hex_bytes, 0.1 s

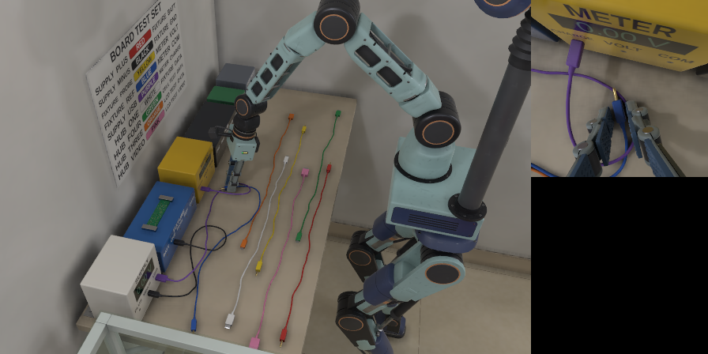R -103 1047 1098, -23 97 -6, -25 0 97, 20. Base. Camera 1074, 0 68 73, 100 0 0

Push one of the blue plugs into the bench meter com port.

800800800800800800FFE800800800
